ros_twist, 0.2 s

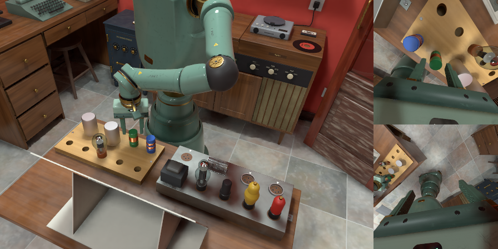R 398 -185 464, 0 0 -100, 0 -100 0, 110. L 384 239 71, 0 -1 -100, 84 -55 1, 48. Base. Camera 761 914 768, -51 -55 -66, -76 65 6

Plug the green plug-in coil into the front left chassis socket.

right_twist: {linear: {x: 0.000, y: 0.000, z: 0.000}, angular: {x: 0.00, y: 0.00, z: 0.00}}
right_gripper: {position: 0.110}
left_twist: {linear: {x: 0.003, y: 0.000, z: -0.085}, angular: {x: 0.00, y: 0.00, z: 0.00}}
left_gripper: {position: 0.048}
cmd_vel: {linear: {x: 0.000, y: 0.000}, angular: {z: 0.00}}
